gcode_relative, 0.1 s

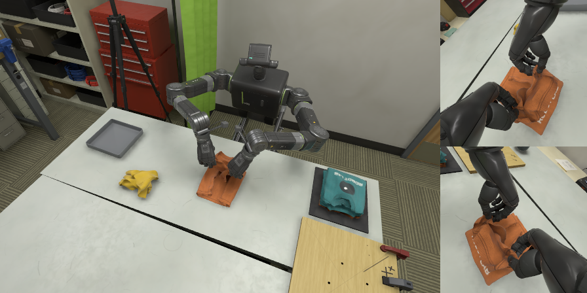R 597 -47 118, -38 1 -92, 81 48 -33, 0, tips 17 44 121, 21 61 125, 4 58 125, -13 53 122, -28 55 109. L 600 75 118, -39 1 -92, -79 52 33, 0, tips 16 -46 121, 20 -59 126, 5 -54 124, -12 -51 121, -28 -53 109. Base. Camera 1294 264 1026, -63 -25 -73, -39 92 2

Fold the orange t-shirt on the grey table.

T1 G91 G1 X6.7 Y-0.5 Z-5.6 A0.2 B0.5 C0.0 S0.0
T2 G91 G1 X6.4 Y-0.8 Z-6.2 A-0.1 B0.8 C-0.3 S0.0
